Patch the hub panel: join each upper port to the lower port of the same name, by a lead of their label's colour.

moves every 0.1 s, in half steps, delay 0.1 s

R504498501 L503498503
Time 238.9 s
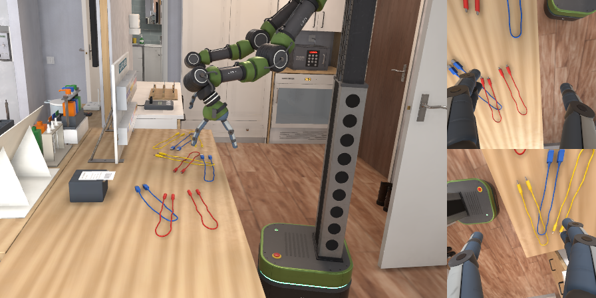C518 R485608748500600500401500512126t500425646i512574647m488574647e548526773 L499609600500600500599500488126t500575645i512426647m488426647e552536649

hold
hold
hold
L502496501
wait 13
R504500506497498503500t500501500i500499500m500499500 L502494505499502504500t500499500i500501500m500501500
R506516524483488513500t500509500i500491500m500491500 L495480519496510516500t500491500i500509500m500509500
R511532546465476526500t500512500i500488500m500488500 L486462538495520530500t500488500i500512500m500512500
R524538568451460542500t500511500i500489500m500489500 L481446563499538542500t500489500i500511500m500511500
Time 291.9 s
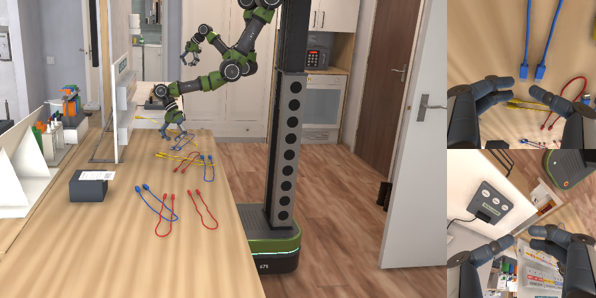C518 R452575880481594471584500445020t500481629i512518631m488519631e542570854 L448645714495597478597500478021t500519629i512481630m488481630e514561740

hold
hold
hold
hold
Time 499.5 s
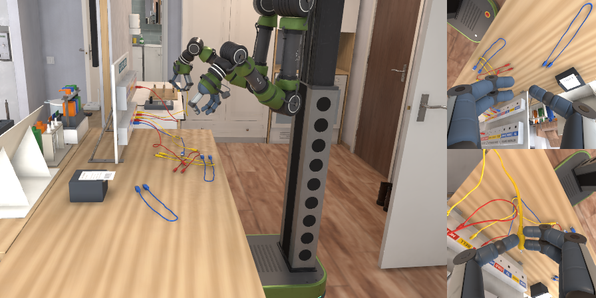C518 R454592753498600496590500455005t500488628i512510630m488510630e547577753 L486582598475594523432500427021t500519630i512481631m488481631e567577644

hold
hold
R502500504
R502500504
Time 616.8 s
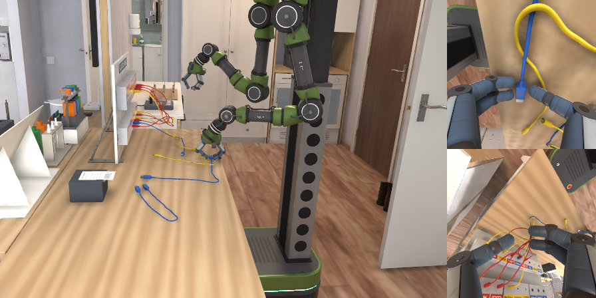C518 R463597800481594471583500445020t500481630i512518631m488518631e552592774 L495655686501597523400503490020t500519629i512482630m488482631e596587658

Lt500495500i500505500m500505500
Lt500495500i500505500m500505500
Lt500500501i500505501m500500499
Lt500499500i500501500m500501499
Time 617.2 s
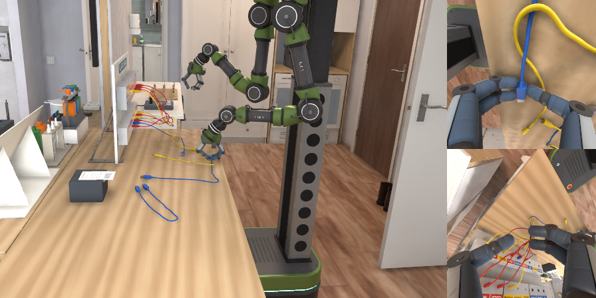C518 R463597800481594471583500445020t500481630i512518631m488518631e552592774 L495655686501597523400503490011t500515629i512486630m488486631e596587658

Lt500495497i500503498m500504497
Lt500491494i500505497m500508496
L504500501t500490494i500506497m500508496
L506490499t500491495
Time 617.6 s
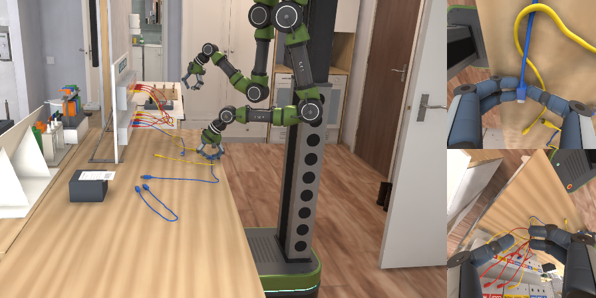C518 R463597800481594471583500445020t500481630i512518631m488518631e552592774 L495655686501597523401503490009t500514628i512487629m488487630e596587658

L504480498t500492496
L503472499t500494497m500507497
L502466501t500496499i500505498m500506498
L502462501
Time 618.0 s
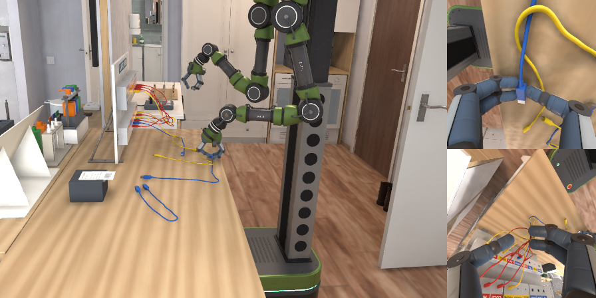C518 R462597800481594471583500445020t500481630i512518631m488518631e552592774 L496653686501597523401503490009t500513627i512487630m488487630e596586657

L502464501i500505497m500506497
L501468498
L501474498
L501480498
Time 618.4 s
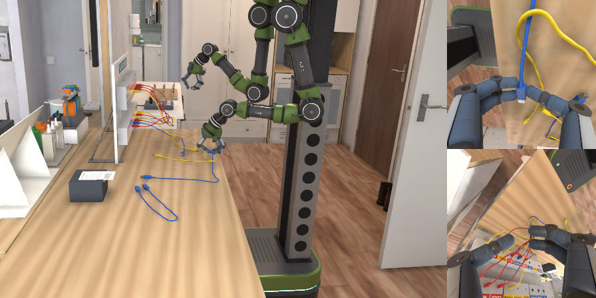C518 R462597800481594471583500445020t500481630i512518631m488518631e552592774 L496648686501597523401503490009t500514628i512487630m488487631e597586657

L502486501
hold
hold
hold
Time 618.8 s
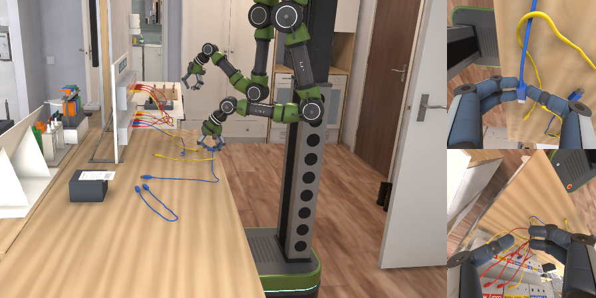C518 R462597800481594471583500445020t500481630i512518631m488518631e552592774 L496645686501597523401503490009t500514628i512487630m488487631e597586657

hold
L492492523500496500500t500492495i500507495m500508495
L480486549500490500500t500490494i500508495m500509495
L465476578500478500500i500509495m500510495
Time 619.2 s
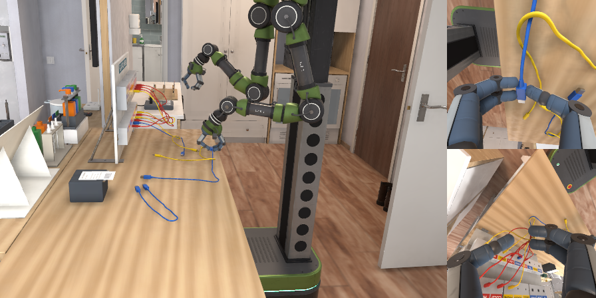C518 R463597800481594471583500445020t500481630i512518631m488518631e552592774 L495645687501597523401503490009t500513628i512487630m488487631e596586657

L456470595501468498500
L444464607503456499500
L436460611503448499500
L428456608503440499500
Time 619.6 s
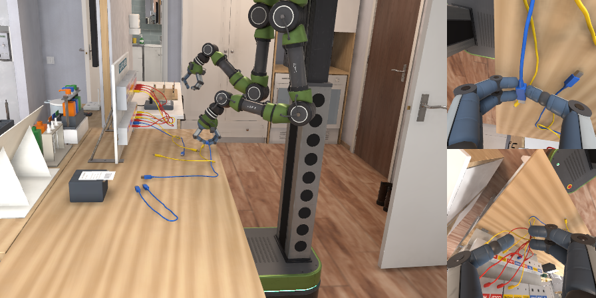C518 R462597800481594471583500445020t500481630i512518631m488518631e552592774 L488640702498597523404504472008t500513627i512487630m488487631e580590656

L421450601504434498500
L409448583504430498500
L396448563506428499500
L386450530504426501500t500491496i500510494
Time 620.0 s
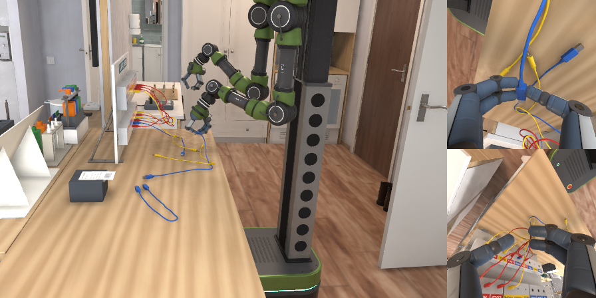C518 R462597800481594471583500445020t500481630i512518631m488518631e552592774 L476634716492597523417506445008t500513627i512487630m488487631e565592664

L380454500503426499500
L377462471503426499500
L378470453503428499500
L380478442504430501500
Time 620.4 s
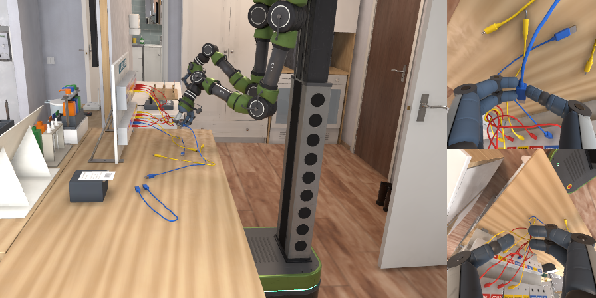C518 R462597801481594471583500445020t500481630i512518631m488518631e552592774 L455626718483597519450508414008t500513628i512487630m488487631e542588678

L381486438503434502500t500490495m500511494
L379494436502440501500t500491496m500510495
L380502439502446501500t500490495m500511494
L384510447502456501500t500489494i500512492m500512493
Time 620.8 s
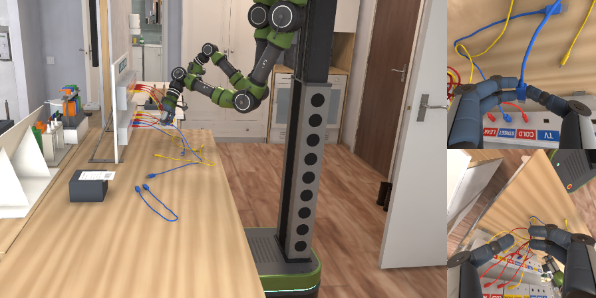C518 R462597801481594471583500445020t500481630i512518631m488518631e552592774 L435625709477596514483510402008t500513628i512487630m488487631e526582682

L395516456502466501500t500487492i500513491m500513492
L416518468502478501500t500486492i500514491
L438518481
L462514489t500487493m500514492
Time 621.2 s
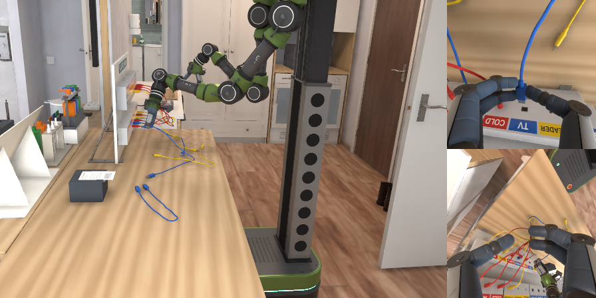C518 R462597801481594471583500445020t500481630i512518631m488518631e552592774 L420627703475596510501511401008t500512627i512487630m488487631e515575683

L477508494
Lt500491496i500511493m500511494
L497500498t500492497m500510494
L499500497499500502500
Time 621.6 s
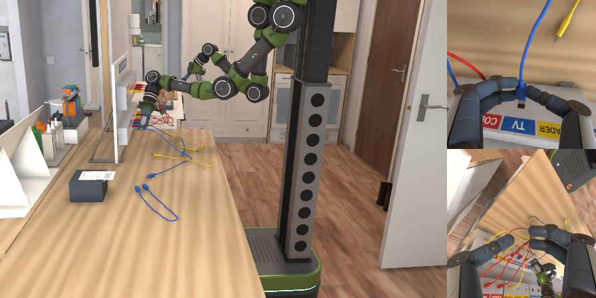C518 R462597801481594471583500445020t500481630i512518631m488518631e552592774 L414629701474596510503511401008t500513628i512487630m488487631e510572684

Li500510493
hold
L503498499
hold
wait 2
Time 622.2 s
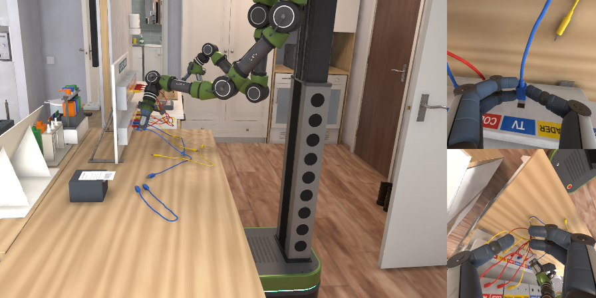C518 R462597801481594471583500445020t500481630i512518631m488518631e552592774 L414629701474596509503510401008t500513628i512487630m488488631e510572684

hold
L504498498
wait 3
L494498498504500501500
L487500498509502501500
L482500498509502501500
L483500496
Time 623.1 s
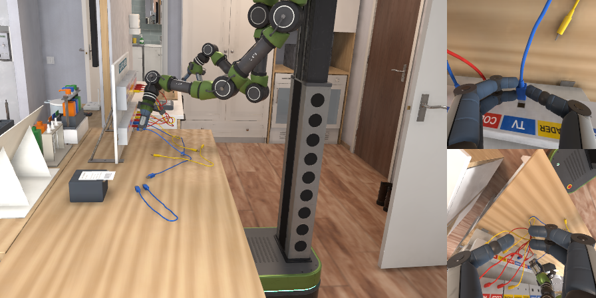C518 R462597801481594471583500445020t500481630i512518631m488518631e552592774 L413629701473596511502512401008t500513628i512487630m488488631e509571684

L483498496
L486496496
L488498497
L488498497
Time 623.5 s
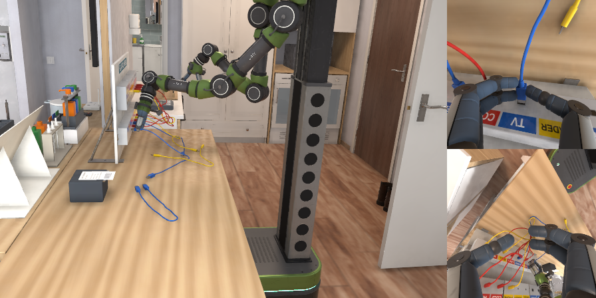C518 R462597801481594471583500445020t500481630i512518631m488518631e552592774 L410630701473595514502515401008t500513628i512487630m488488631e507570684

hold
Lt500490495i500512492m500511494
Lt500488493i500513491m500512493
Lt500486492i500514490m500513492
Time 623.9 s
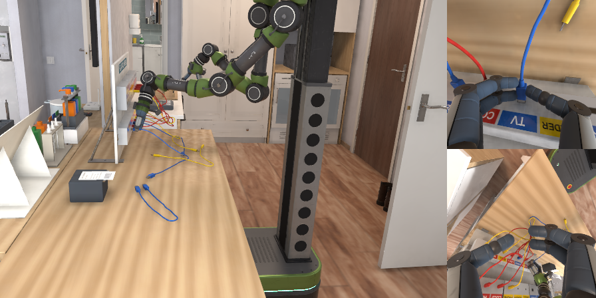C518 R463597801481594471583500445020t500481630i512518631m488518631e552592774 L409630701473595513502514401008t500513629i512487630m488488630e505568684

hold
Lt500487493
hold
hold
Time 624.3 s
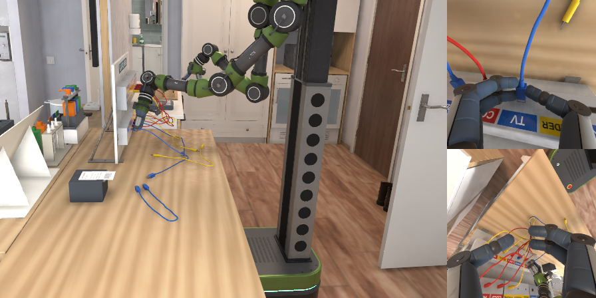C518 R462597801481594471583500445020t500481630i512518631m488518631e552592774 L409630701473595514502515401008t500513628i512487630m488487630e505568684

hold
L497498498t500484491i500516489m500516491
L492498497t500481487i500519487m500519488
L486498496t500480486i500519486
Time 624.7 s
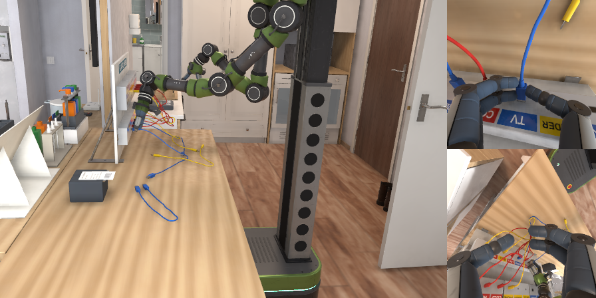C518 R462597801481594471583500445020t500481630i512518631m488518631e552592774 L408630701473595514502515401008t500513628i512487630m488488630e505568684

L482498495
Lt500481487i500520485m500519487
hold
L489496498
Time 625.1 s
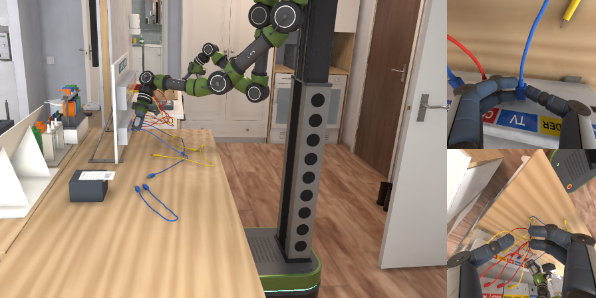C518 R463597801481594471583500445020t500481630i512518631m488518631e552592774 L408630701474596513502514401007t500512627i512487630m488487630e504567684

L492496497t500480484i500518489m500519488
L495496497
hold
hold
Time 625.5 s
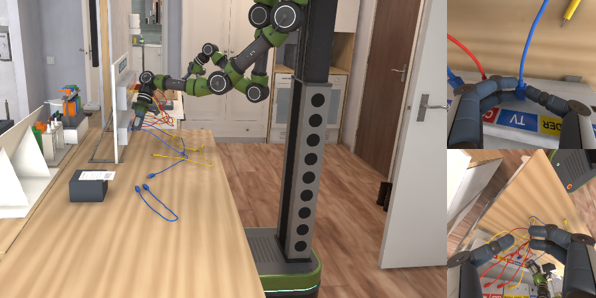C518 R463597801481594471583500445020t500481630i512518631m488518631e552592774 L408630701473595514502515401007t500512627i512487630m488487630e504567684

hold
L492496497
L491496496
L486496496
L482496495
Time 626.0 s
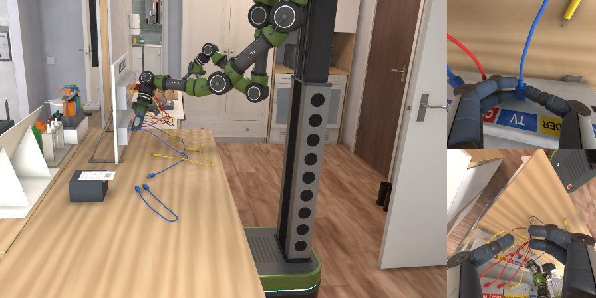C518 R463597801481594471583500445020t500481630i512518631m488518631e552592774 L408630701474595514502515401007t500511627i512487630m488487630e504567684

L480494494
L482494495
L489494495
L495494497
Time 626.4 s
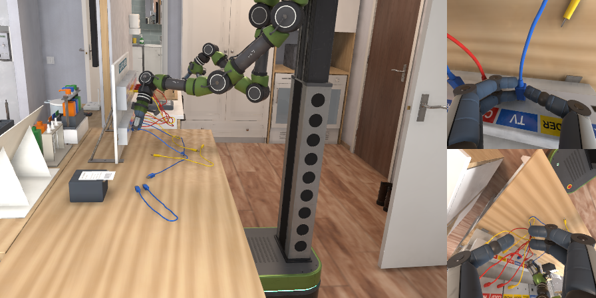C518 R463597801481594471583500445020t500481630i512518631m488518631e552592774 L407630701474596514501515401007t500511626i512487630m488487630e503566684

L497494498
hold
hold
hold
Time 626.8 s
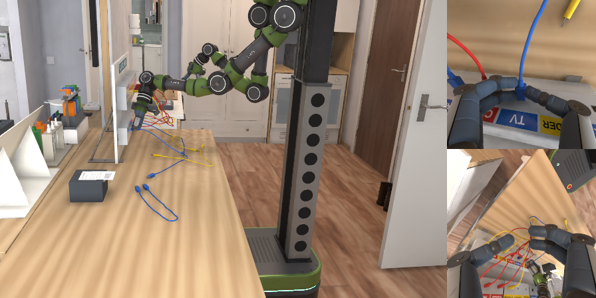C518 R462597801481594471583500445020t500481630i512518631m488518631e552592774 L407630701473595514502515401007t500511626i512487630m488487630e504567684

L493496496
L489496495
L483496493
L478496493
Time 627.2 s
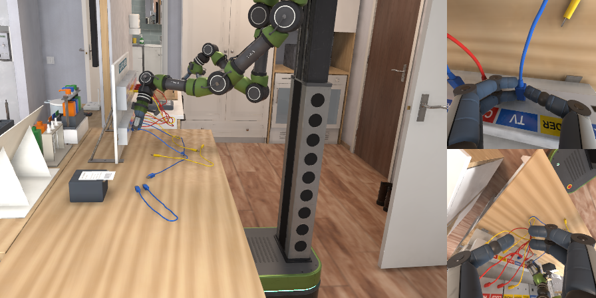C518 R463597801481594471583500445020t500481630i512518631m488518631e552592774 L407630701474595514502515401007t500511626i512487630m488487630e504567684

L477496494
L480496494
L491496496
L499496497
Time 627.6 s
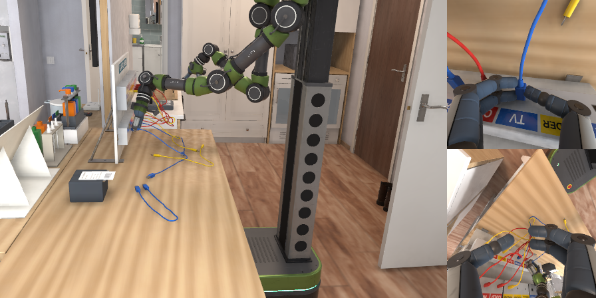C518 R463597801481594471583500445020t500481630i512518631m488518631e552592774 L407630701474595514501515401007t500511626i512487630m488487630e502566684

L502496497
hold
hold
hold
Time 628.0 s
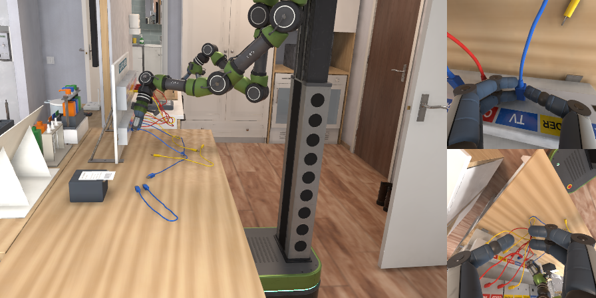C518 R462597801481594471583500445020t500481630i512518631m488518631e552592774 L407630701473595514502515401007t500511626i512487630m488487630e504567684

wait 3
Lt500489493i500510495m500511495
Lt500501500i500501500m500501500
Li500499500m500499500
Lt500502500i500497500m500498500
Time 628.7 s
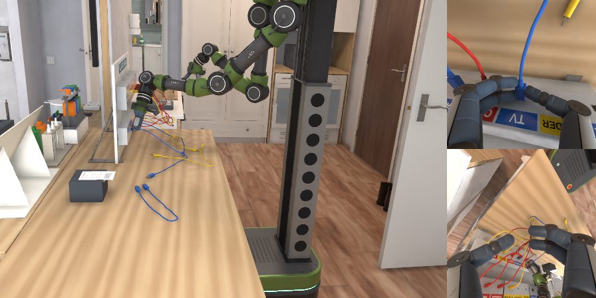C518 R462597801481594471583500445020t500481630i512518631m488518631e552592774 L407630701473595514502515401009t500513627i512486630m488486631e504567684

Lt500503500i500496500m500497500
hold
Li500498500m500499499
hold
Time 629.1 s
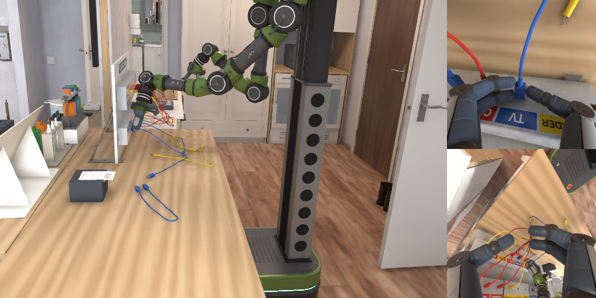C518 R462597801481594471583500445020t500481630i512518631m488518631e552592774 L407630700473595514502515401015t500515627i512483630m488483631e504567684

L513486499
L533470498t500501500m500499500
L560454497t500502501
L590444498t500502502
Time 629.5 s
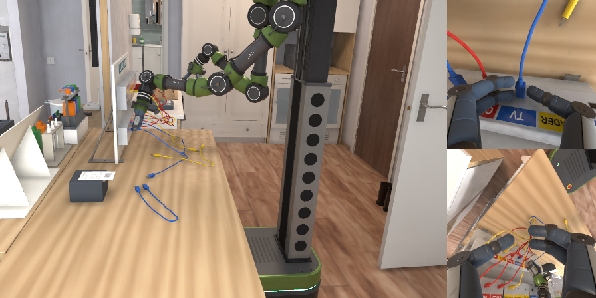C518 R462597801481594471583500445020t500481630i512518631m488518631e552592774 L408628700473595514502515401017t500516627i512482631m488483630e505568683

L613454489498510496500t500502502
L628480470491524489500
L616522448486538481500t500501501
L585566429481548478500
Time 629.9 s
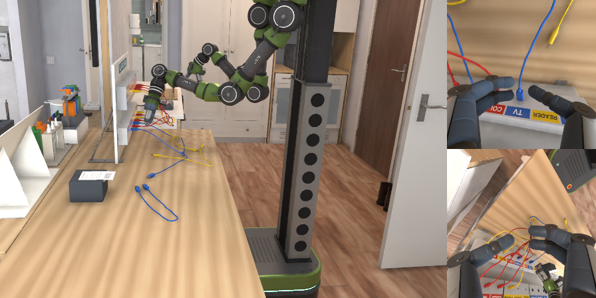C518 R463597801481594471583500445020t500481630i512518631m488518631e552592774 L423621699475596513498513401019t500519629i512482631m488482630e518578680

L554594426481546478500
L528606437482538483500
L516598458488526489500
L508578477
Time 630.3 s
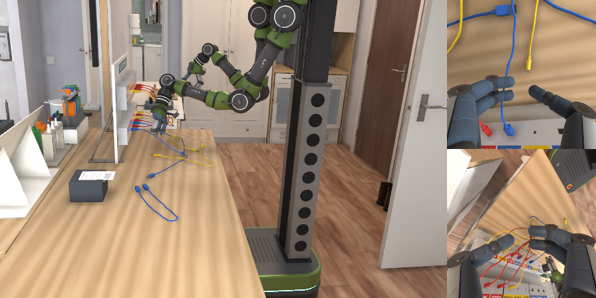C518 R462597800481594471583500445020t500481630i512518631m488518631e552592774 L435633688489599508475505403020t500519630i512482631m488482630e528584676

L508554488
L505534496
L502520497
hold
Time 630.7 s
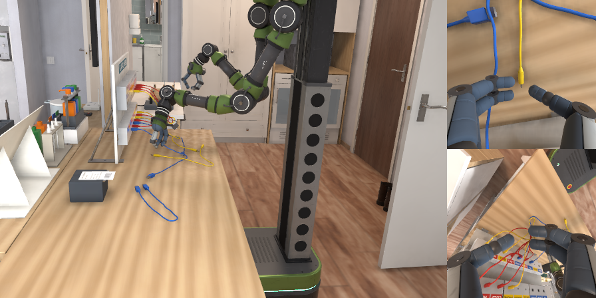C518 R462597801481594471583500445020t500481630i512518631m488518631e552592774 L436644685492599506469503405020t500519630i512482631m488482630e529584675

L501502498
hold
hold
L499520504500488500500
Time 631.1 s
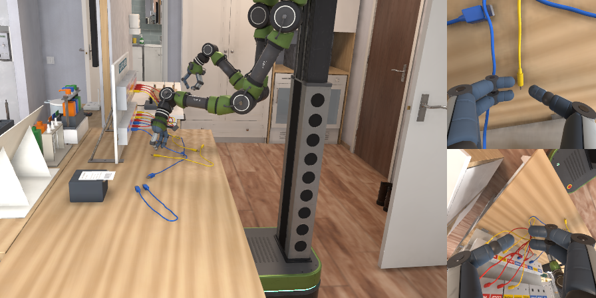C518 R462597800481594471583500445020t500481630i512518631m488518631e552592774 L435645685492599506469503405020t500519630i512482631m488482630e529584675

L496540509500476500500
L496550509500476500500
L497546505
L499536502
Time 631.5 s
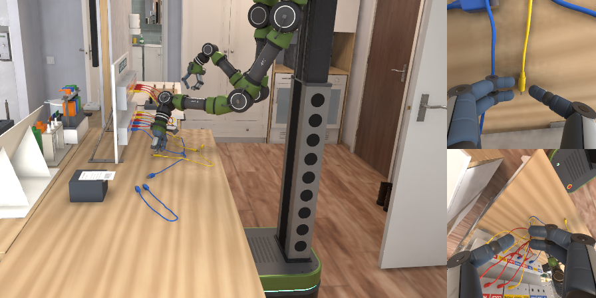C518 R462597801481594471583500445020t500481630i512518631m488518631e552592774 L435651686491599505479503402020t500519630i512482631m488482630e526583676

L503526499
L503518499
Lm500499500
L501506498
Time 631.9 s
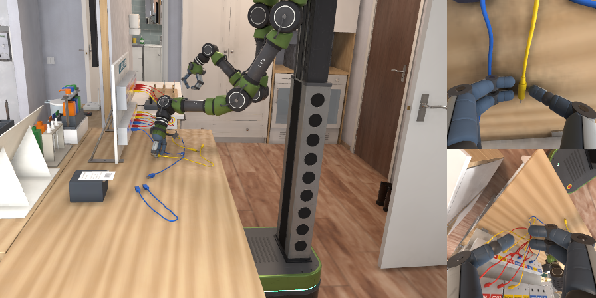C518 R462597800481594471583500445020t500481630i512518631m488518631e552592774 L435655687491599505480503402020t500519629i512482631m488482630e524582677

hold
L503506499
Lt500502501
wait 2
L503504499t500497501i500505500m500505500
hold
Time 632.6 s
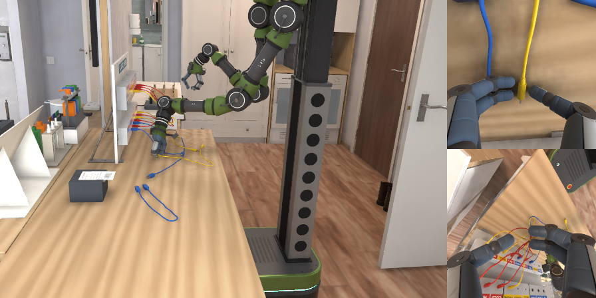C518 R463597800481594471583500445020t500481630i512518631m488518631e552592774 L435655687491599504480502402020t500519628i512482630m488481630e524582677

Li500505500m500505500
Lt500496501i500505500m500505500
Li500505500m500505500
Lt500497501i500505500m500505500
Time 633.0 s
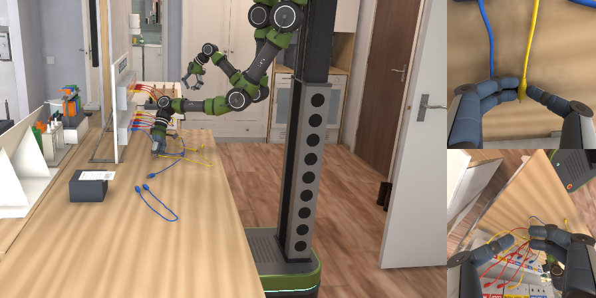C518 R462597800481594471583500445020t500481630i512518631m488518631e552592774 L434655686491599504480502402009t500514628i512488630m488488631e524582677

Lt500501501i500501500m500501500
Lt500498500i500502499m500502499
Lt500495498i500503498m500503498
Li500504498m500504498
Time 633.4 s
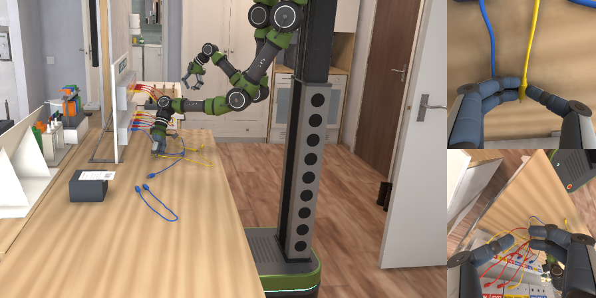C518 R463597801481594471583500445020t500481630i512518631m488518631e552592774 L434655686491599504480502402007t500514629i512490631m488489631e524582677

L503500499t500495498m500504498
L503490499
L503480499
L503470499
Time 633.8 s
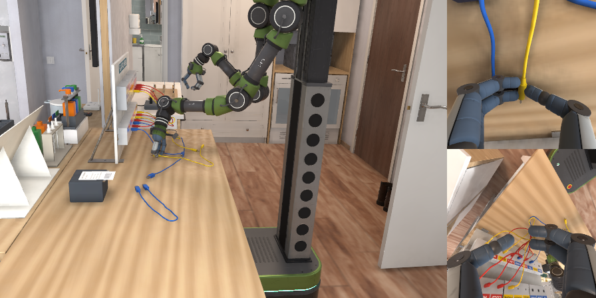C518 R462597801481594471583500445020t500481630i512518631m488518631e552592774 L435655687491599505480503402006t500513629i512490631m488490631e524582677

L503466499
L503464499
L503464499
L503468499
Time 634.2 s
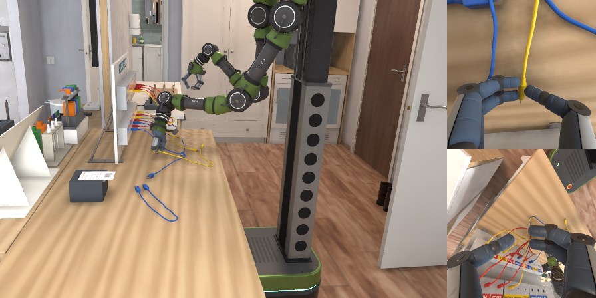C518 R462597801481594471583500445020t500481630i512518631m488518631e552592774 L435650687491599505480503402006t500513629i512490631m488490631e525583676

L501472498
L501480498
L501486498
hold
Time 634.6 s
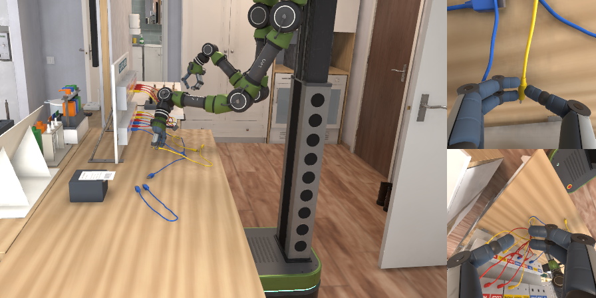C518 R462597801481594471583500445020t500481630i512518631m488518631e552592774 L435646687491599505480503402006t500513629i512490631m488490631e526583676

hold
hold
hold
L497472498498494499500t500493496i500506497m500506497
L489446498498486496500t500492495i500507496m500507496
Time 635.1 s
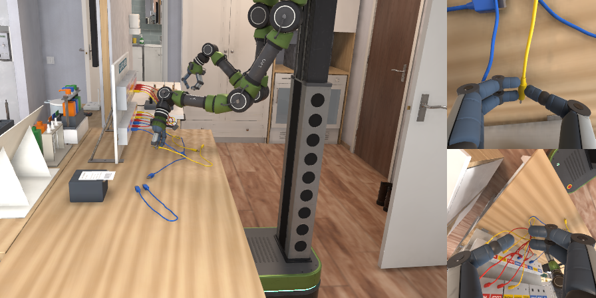C518 R462597801481594471583500445020t500481630i512518631m488518631e552592774 L435645687491599505480503402006t500513629i512490631m488490631e526583676

L471416500497470493500t500492495i500508496
L455406503495454489500
L433418506495452489500t500492496
L421440507497458491500t500493497i500506497m500506497
